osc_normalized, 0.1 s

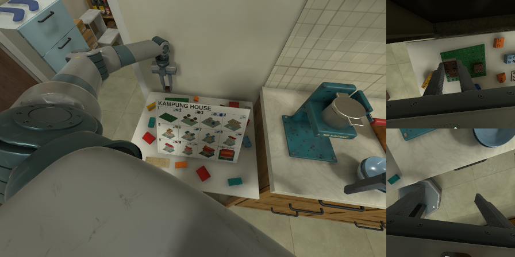R 442 -359 311, 0 0 -100, 0 -100 0, 128. L 613 568 114, -1 -1 -100, 48 -88 0, 31. Base. Head 34 58. Camera 111 40 800, 43 29 -85, 56 -83 0

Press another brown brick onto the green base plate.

[0.002, 0.001, -0.001, 0.000, 0.000, 0.000, -1.00, 0.002, 0.002, -0.079, 0.003, -0.003, 0.015, 0.99, 0.000, 0.000, 0.000, 0.000, 0.000]
